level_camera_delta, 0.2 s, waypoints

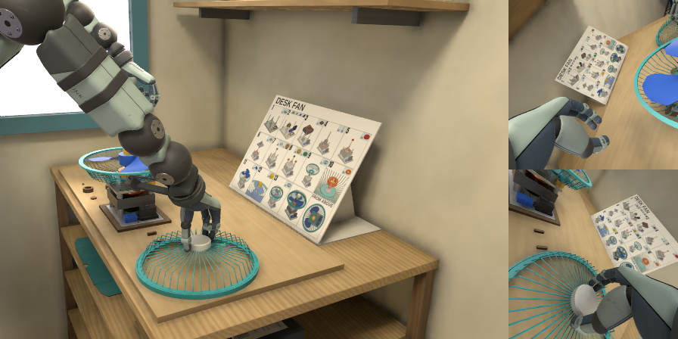R -90 400 831, 0 100 0, 49 0 87, 53, tips 13 7 104, 20 72 105, 5 72 105, -8 34 55. L -290 231 1278, 0 100 -1, -99 0 -10, 20, tips 12 -23 104, 20 -55 105, 5 -56 105, -8 -34 56. Base. Camera 469, 1 30 96, 100 -4 0

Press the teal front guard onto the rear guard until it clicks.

R500500500500500500492t500504500i500495500m500495500r500500500 L500500500500500500501t500500500i500500500m500499500r500500500 B500500500
